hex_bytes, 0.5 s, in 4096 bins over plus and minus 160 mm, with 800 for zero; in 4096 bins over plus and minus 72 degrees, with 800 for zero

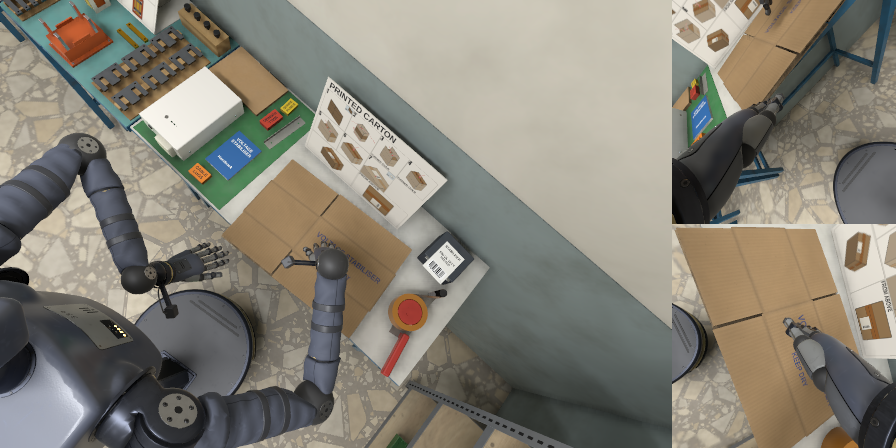R 81 1031 148, -2 89 -45, 4 45 89, 29, tips 55 104 75, 27 141 100, 5 153 102, -18 145 97, -39 122 87. L -270 1087 145, -12 99 -8, -80 -14 -58, 29, tips 55 -104 74, 27 -142 99, 5 -154 102, -17 -145 97, -40 -123 85. Base. Camera 1969, 12 95 28, 99 -13 0

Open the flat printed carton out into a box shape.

81586699A800800800B3F8008008008008008008008008008008008008008008007CD72F8BF800800800B2A800800800800800800800800800800800800800800800800800800
